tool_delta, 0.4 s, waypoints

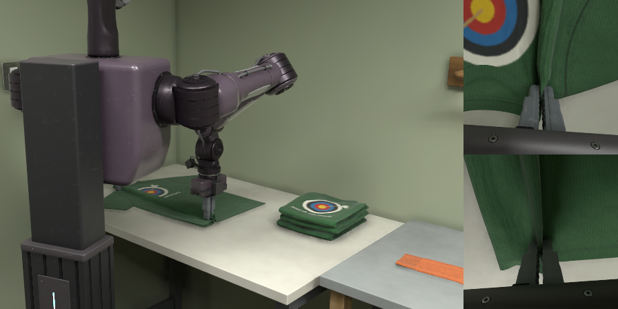R -60 620 1677, 0 100 0, 66 0 76, 4. L -378 620 1953, 0 100 0, -66 0 -75, 4. Base. Camera 1422, 0 25 97, 100 -2 0

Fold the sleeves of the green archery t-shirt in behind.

R500504467500499500499 L500495467500500501499 B500500500
